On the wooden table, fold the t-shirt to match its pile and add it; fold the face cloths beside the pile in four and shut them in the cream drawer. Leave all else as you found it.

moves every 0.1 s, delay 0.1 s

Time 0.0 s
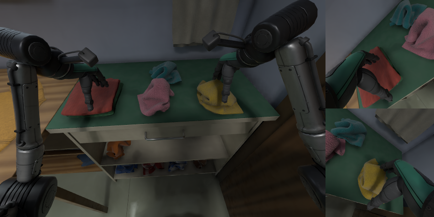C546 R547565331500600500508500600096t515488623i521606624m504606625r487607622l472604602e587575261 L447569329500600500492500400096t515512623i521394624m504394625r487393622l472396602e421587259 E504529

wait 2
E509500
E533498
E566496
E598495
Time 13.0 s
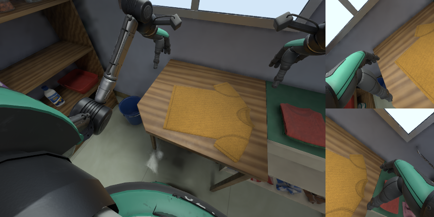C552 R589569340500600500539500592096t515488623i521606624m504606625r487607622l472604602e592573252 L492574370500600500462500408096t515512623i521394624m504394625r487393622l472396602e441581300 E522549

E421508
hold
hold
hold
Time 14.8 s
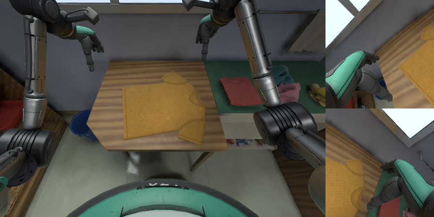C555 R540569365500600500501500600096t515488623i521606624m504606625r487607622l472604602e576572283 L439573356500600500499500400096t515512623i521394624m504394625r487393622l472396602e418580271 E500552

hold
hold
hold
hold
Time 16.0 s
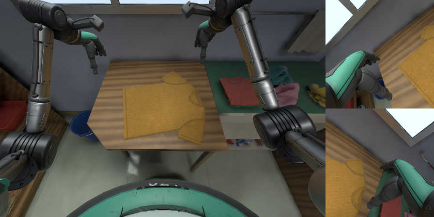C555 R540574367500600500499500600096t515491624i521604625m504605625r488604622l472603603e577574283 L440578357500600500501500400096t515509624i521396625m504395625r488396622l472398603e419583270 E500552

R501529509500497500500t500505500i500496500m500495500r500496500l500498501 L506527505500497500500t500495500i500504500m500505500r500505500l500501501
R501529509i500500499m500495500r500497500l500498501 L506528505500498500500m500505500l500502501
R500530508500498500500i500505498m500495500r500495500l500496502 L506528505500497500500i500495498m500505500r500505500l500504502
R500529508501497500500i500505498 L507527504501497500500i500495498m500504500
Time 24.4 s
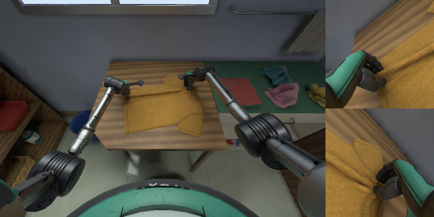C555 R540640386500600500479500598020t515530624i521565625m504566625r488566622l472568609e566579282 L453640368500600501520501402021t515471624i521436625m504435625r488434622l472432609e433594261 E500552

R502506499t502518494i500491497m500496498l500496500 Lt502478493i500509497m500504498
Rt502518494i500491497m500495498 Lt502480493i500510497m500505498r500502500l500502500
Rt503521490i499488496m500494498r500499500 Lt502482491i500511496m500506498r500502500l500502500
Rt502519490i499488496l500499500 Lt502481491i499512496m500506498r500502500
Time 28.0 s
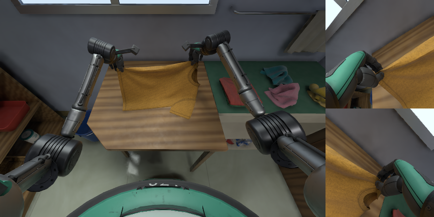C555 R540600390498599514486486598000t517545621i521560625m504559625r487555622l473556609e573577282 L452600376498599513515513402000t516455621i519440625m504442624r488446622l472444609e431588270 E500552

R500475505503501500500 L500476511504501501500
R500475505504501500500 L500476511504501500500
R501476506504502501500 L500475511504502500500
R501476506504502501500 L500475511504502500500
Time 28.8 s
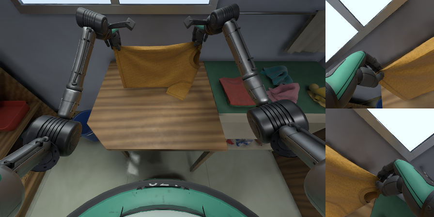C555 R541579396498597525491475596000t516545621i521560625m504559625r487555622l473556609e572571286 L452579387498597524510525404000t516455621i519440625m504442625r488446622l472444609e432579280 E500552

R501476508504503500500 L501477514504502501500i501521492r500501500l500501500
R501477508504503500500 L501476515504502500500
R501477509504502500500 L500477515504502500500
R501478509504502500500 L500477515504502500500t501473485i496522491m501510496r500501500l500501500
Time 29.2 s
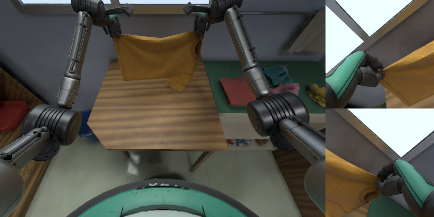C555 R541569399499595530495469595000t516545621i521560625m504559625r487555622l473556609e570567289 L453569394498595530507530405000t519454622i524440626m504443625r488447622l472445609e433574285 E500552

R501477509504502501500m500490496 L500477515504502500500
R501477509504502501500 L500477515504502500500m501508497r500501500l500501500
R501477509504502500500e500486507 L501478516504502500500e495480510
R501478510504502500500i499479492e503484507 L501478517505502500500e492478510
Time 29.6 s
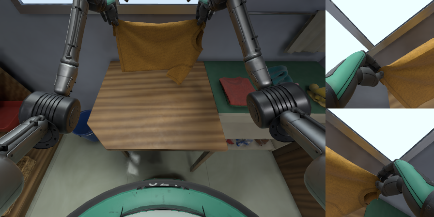C555 R542559404499593536498464593000t516545621i521560625m504559625r487555622l473556609e569562292 L453559401499593535504536407000t517452621i516439626m504446624r488448622l472446609e434567290 E500552

R501479510504502500500e505483506 L499479517505502500500e496480509
R501483508503502500500t503526486r500499500e503487505 L500483514503502500500
R501487505503501500500l500499500 L501487509502501500500
R501494502i499479491r500498500 L501493504502501500500
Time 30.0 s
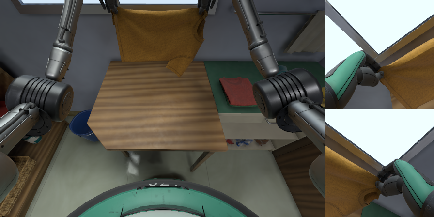C555 R542551408500591540500460591000t516545622i521560626m504559625r487554622l473556609e570555295 L453551407499592540501540408000t517452621i516439626m504446624r488448622l472446609e433558294 E500552

hold
Rt503527485m501490495
hold
hold
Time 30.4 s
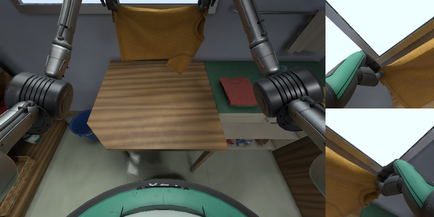C555 R542550408500591541500459591000t516545622i521560626m504559625r487554622l473555609e570555295 L453550408500591541500541409000t517452621i516439626m504446624r488448622l472446609e433557294 E500552

hold
hold
hold
hold
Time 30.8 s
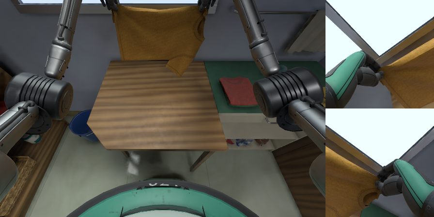C555 R542550408500591541500459591000t516545622i521560626m504559625r487554622l473555609e570555295 L453550408500591541500541409000t517452621i516439626m504446624r488448622l472446609e433557294 E500552

hold
R500499500
hold
hold
hold
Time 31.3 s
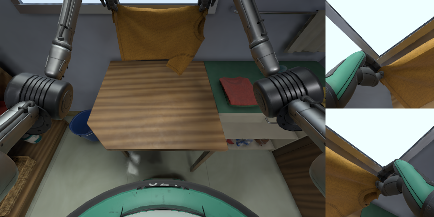C555 R542550408500591541500459591000t516545622i521560626m504559625r487554622l473555609e570555295 L453550408500591541500541409000t517452621i516439626m504446624r488448622l472446609e433557294 E500552

L500499500
hold
hold
hold
R500502494 L500502495
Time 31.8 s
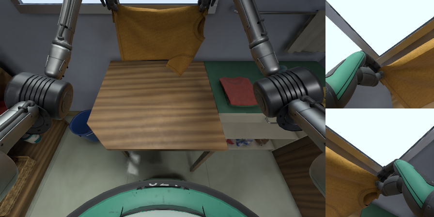C555 R542550408500591541500459591000t516545622i521560626m504559625r487554622l473555609e570555295 L453550408500591541500541409000t517452621i516439626m504446624r488448622l472446609e433557294 E500552

R500504487500501500500 L499504489
R500506481 L499507484500501500500
R500507478500501500500 L499508481
R501509477500501500500 L498509481500501500500
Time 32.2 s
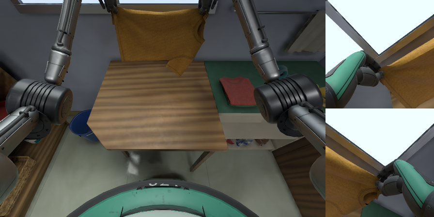C555 R542552403501591542501458591000t516545622i521560626m504559625r487554622l473555609e572559293 L453551404500591542500542409000t517452621i516439626m504446624r488448622l472446609e431561292 E500552

R501510477 L498509481500502500500
R500511478500501500500 L499510482
R500511479 L499511482500501500500i503524490
R500511479500501500500 L499512483500501500500
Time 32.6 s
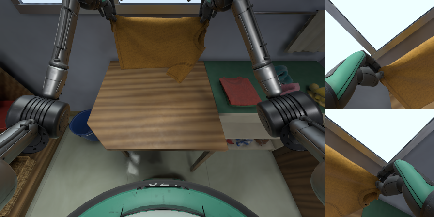C555 R542556394501591542502458591000t516545622i521560626m504559625r487554622l473555609e577567288 L453556396501591542498542409000t517452621i516439626m504446624r488448622l472446609e427569287 E500552

R500511479 L500513484500501500500l500501500
R500513480500501500500 L501513484500501500500r500501500
R500514481500502500500 L500513484500501500500
R500514481 L499514485501502500500
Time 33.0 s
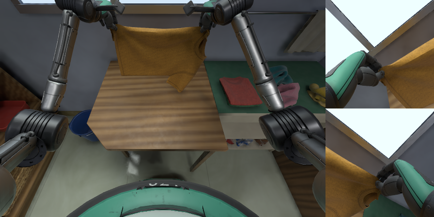C555 R542560386502590543503457590000t516545622i521560626m504559625r487554622l473555609e580574282 L453561390501590543497543410000t519452621i520439626m504447624r488448622l472447609e425575281 E500552

R500514482500501500500 L500515485
R500516482500501500500 L500516485
R500517482500501500500 L500516485500501500500
R500517482500501500500 L500516486
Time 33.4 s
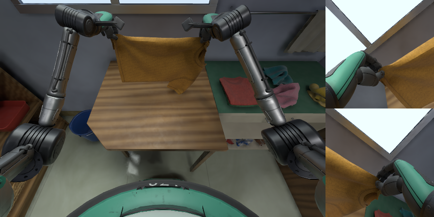C555 R543568377503590544506456590000t516545622i521560626m504559625r487554622l473555609e583580275 L453568383502590544495544410000t519452621i520439626m504447624r488449622l472447609e422581274 E500552

R500517483500501500500 L500517486500501500500
R499517483500501500500 L500518486501501500500
R499517483501501500500e508508483 L500518486501501500500
R500518483501501500500e508507482 L500518486500501500500
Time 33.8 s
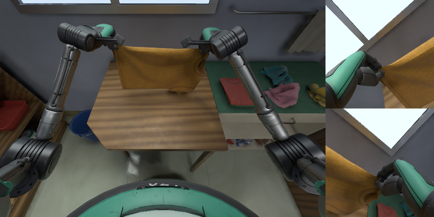C555 R542575369503590544507456589000t516545622i521560626m504559625r487554622l473555609e585585267 L453575376503590544493545411000t519451621i520439626m504447624r488449622l472447609e419586266 E500552

R500518483500501500500e506507481 L500517487500502499500
R500518483500501500500e505508482 L500518487
R500519483500502500500e505508482 L500518486501501500500
R500519483 L500518486
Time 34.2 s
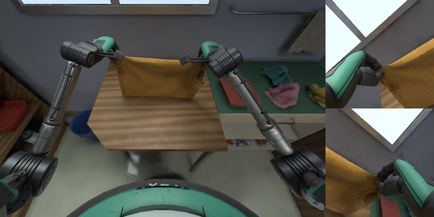C555 R542583362504589545508455589000t516545622i521560626m504559625r487554622l473555609e588588259 L453584371504589545492545411000t519451621i520439626m504447624r488449622l472447609e417590258 E500552

R499517483501501500500 L500517487500501500500
R499518483 L500518487500501500500
R500518483500501499500 L500518486501501500500
R500518483500501499500 L500518486501501500500
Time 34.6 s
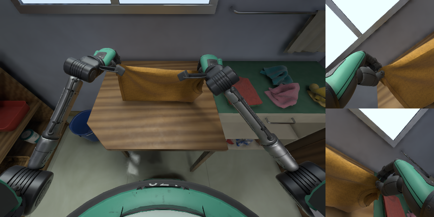C555 R542591355504589546510454588000t516545622i521560626m504559625r487554622l473555609e590591251 L453591365505589546491546412000t519451621i520439626m504447624r488449622l472447609e416593250 E500552

R500517482501502500500 L500517486501502500500
R500517482 L500517486
R499517483501501500500 L500517485501501500500
R500517483501501500500 L500518486501501500500
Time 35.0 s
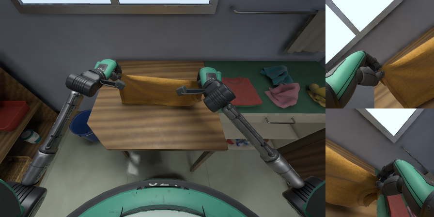C555 R542599347506588547511453588000t516545622i521560626m504559625r487554622l473555609e592593242 L453599359506588547489547413000t520451621i520439626m504447624r488449622l472447609e414594241 E500552

R500518483501501500500 L501518486501501500500
R500518483501501500500 L501518486501501500500
R500518483501501499500e504499482 L500518487501501500500
R499518483501501499500e504498483 L500518487501501499500
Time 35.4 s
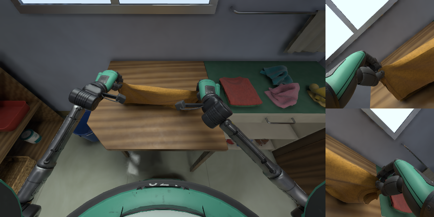C555 R542607340507587548512451587000t516545622i521560626m504559625r487554622l473555609e593594233 L453607353507587548488549414000t520451621i520439626m504447624r488449622l472447609e414596232 E500552

R500518483501502500500 L500518486501501500500
R500519483501502500500 L500518486501501500500
R500518483501501500500 L500518486502501500500
R500518483501501500500 L500518486
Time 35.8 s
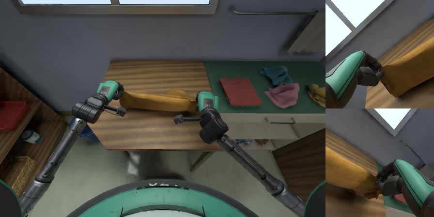C555 R542614334508587549514450585000t516545622i521560626m504559625r487554622l473555609e594593226 L453614348507587549487550414000t520451621i520439626m504447624r488449622l472447609e414596224 E500552

R500517483501501500500 L501518486501501500500
R499517482501501500500 L500517486501502500500
R499517482502501499500 L500516485501501499500
R499516482e501497486 L500515485501501499500
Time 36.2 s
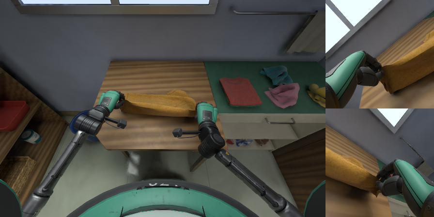C555 R542622325509586551515448584000t516545622i521560626m504559625r487554622l473555609e594593218 L453622341509585551485552416000t520451621i520439626m504447624r488449622l472447609e415595216 E500552

R500515481501502500500e502497487 L500515484501501500500
R500514481501502500500 L500515484502501500500
R499514480501501500500 L500514484502501500500
R499513480501501500500 L499513483501501500500
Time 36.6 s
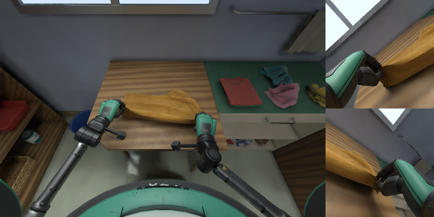C555 R542628318510584553516446583000t516545622i521560626m504559625r487554622l473555609e594591212 L453628335510584553485554417000t520451621i520439626m504447624r488449622l472447609e417594209 E500552

R498512479502501499500 L498512482501501500500
R497511479502501499500 L498512481502501499500
R498511479 L498511481
R498509483501501500500 L499509484501501500500
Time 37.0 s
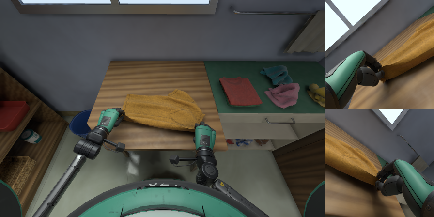C555 R541634308512583555517444581000t516545622i521560626m504559625r487554622l473555609e594590206 L453634327511583555484556419000t520451621i520439626m504447624r488449622l472447609e418592201 E500552

R498506488 L499506489
R499503494 L499503494
R500501498
hold
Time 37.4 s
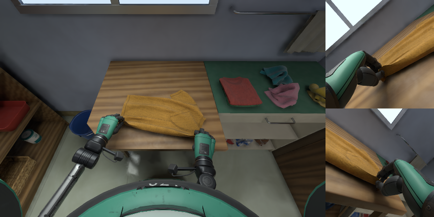C555 R540637303512582556517443580000t516545621i521560626m504559625r487554622l473555609e594588203 L452637322512582556483557420000t520451621i520439626m504447624r488449622l472447609e419591197 E500552

hold
L500500500
R500499500t503523488i499481492m500491496r500500499l499501500 L500499500t500479488i500522491m500504497r500498500l500498500
R500498500t501507496i499492496m500498498r500506500l499507501 L500498500t498496497i501511496m500496500r499492501l499493500
R500497500t499488502i499504499m500506500r500511500l500511500 L500498500t496516502i501498498m500488501r500486501l499486500
Rt499481503i499508500m500509500r500514500l500513500 Lt495523504i501493499m500486502r500484500l500487500
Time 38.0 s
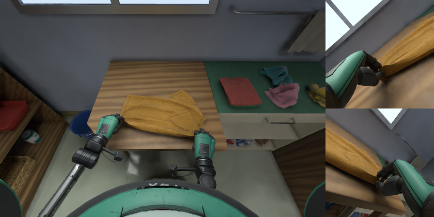C555 R540637303512582556517443580000t516545622i522560626m504560625r487555622l472557609e594588203 L452637322512582556483557420000t520452621i520439626m504447623r488447622l472445609e419590197 E500552

Rt499478503i500510500m500509500r500509499 L500499500t495524504i500491500m500487502l500491500
Rt500487501i500506500m500505500r500505499l500506500 Lt498513502m500494501l501494500
Rt500496500m500501500 Lt500504500i500498500m500498500
hold
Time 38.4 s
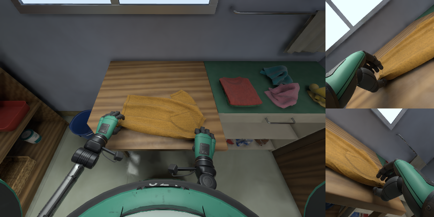C555 R540636303512582556517443580029t515524624i521569625m504569625r487568621l472569609e594588203 L452636322512582556483557420030t515476625i521431625m504431626r487431622l472431609e419590197 E500552

Ri500499500 Lt500499500
Rt500501500
R500497498t500499500i500501500m500501500r500502500l500502500 L500497498t500501500i500499500m500499500r500499500l500498500
R499490493 L499490494
R498482490t500497500i500504500m500503500r500503500l500503500 L498482491t500503500i500497500m500497500r500497500l500497500
R498476491 L498476491m500497500
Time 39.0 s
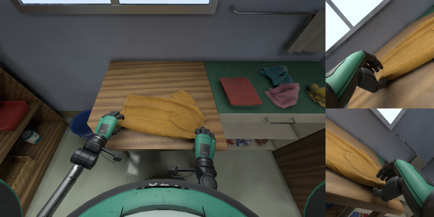C555 R540634301512582555517443581030t515524624i521569625m504569625r487570621l472572609e594588201 L452634320512582556483557420030t515476624i521431625m504431625r487430622l473428609e418589195 E500552

R501474497497500501500t500497500i500503500m500503500r500503500l500503500e508494499 L497473495497500500500t500503500i500497500m500497500r500497500l500497500
R507473508493500502500e509496506 L496472502492500501500
R511474518489500502500t500498500i500502500m500502500r500502500l500502500e508500513 L495473509489500502500t500502500i500498500m500498500r500498500l500498500
R513477525488500502500 L495476513488500503500t500502500
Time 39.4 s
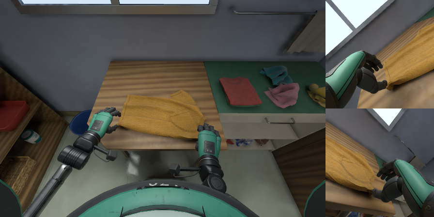C555 R541624301511585551518448583036t515521624i521573625m504572625r487573621l472575610e597585201 L450624318511585551483552417036t515479624i521428625m504428625r487427622l473425609e412585195 E500552

R511482528489500502500t500498500m500502500r500501500l500501500 L496482514489500503500i500498500m500498500r500498500l500499500e474496533
R506488527491499502500 L498488513491500502500i500499500m500499500l500499500e481498532
R502493526493499502500 L499493514493499501500e489502528
R501496527494499501500 L500495515494499501500
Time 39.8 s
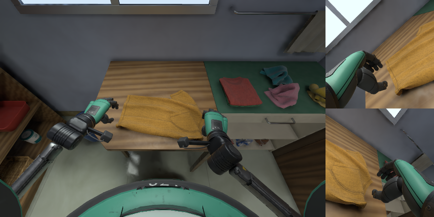C555 R545616311508593537519462591040t515519624i521574625m504574625r487575621l472576610e598588211 L449616323508593537481538409040t515480624i521426625m504426625r487425622l473424609e401584208 E500552

R500496528495499501500l500501500 L500496516494499501500
R500496529495500501500 L500497517495500501500
R500497530495500501500 L500497518495500501500
R499497530495499501500 L501497519495499501500
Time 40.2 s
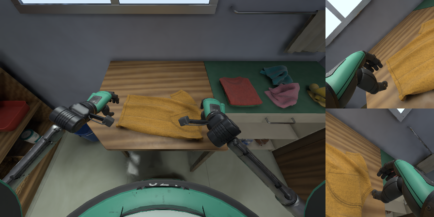C555 R545615323506596529519471594040t515519624i521574625m504575625r487575621l472577610e594593223 L449615330506596529481529406040t515481624i521426625m504426625r487425622l473423609e399585219 E500552

R499498531495499501500i500501500r500501500e491503533 L500497521495499501500t500501500l500499500
R499498533495499502500e490501534 L500498522495499501500
R498498534495499502500e488500534 L500498523495499501500
R498498534495500501500e487499534 L500499524495499501500
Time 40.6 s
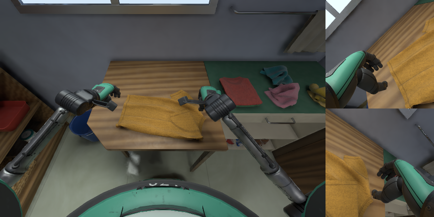C555 R545614336504598521518479596041t515519624i521575625m504575625r487575621l472577610e589595237 L449614338504598521482521404041t515481624i521426625m504426625r487425622l473423609e401587232 E500552

R498498535495500501500t500499500 L500499525495500501500i500499500m500499500
R497498537495499501500 L500499526495500501500
R497499535496499501500 L500498525495499501500
R497499528497499501500 L501499520496499501500
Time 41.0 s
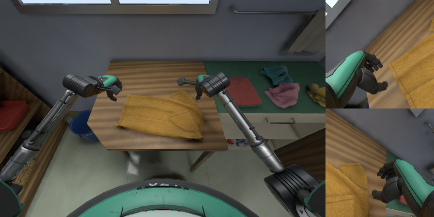C555 R544614351502599512518488598041t515519624i521575625m504575625r487575621l472577610e583594253 L449614349502599513482513402042t515481624i521425625m504425626r487425622l473422609e404587245 E500552

R498499518 L501499514
R499499508500500500500 L500499506500500500500
hold
hold
